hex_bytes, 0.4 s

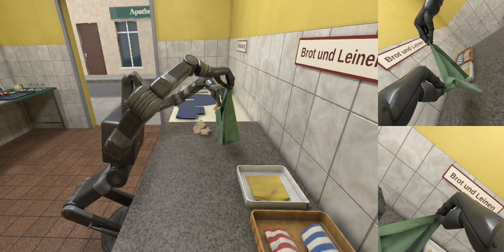R 187 198 894, 54 84 9, 83 -55 10, 0, tips 15 42 124, 22 50 126, 6 50 126, -13 47 121, -28 49 109. L 175 336 1045, 28 85 -44, -31 52 80, 0, tips 12 -46 123, 22 -49 125, 6 -53 126, -13 -47 121, -28 -49 109. Base. Camera 604, -1 41 91, 100 3 0

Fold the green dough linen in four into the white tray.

80683D7E67A27C1808FF680080080080080080080080080080080080080080080084179C8BB89685F665FFA800800800800800800800800800800800800800800800800800800
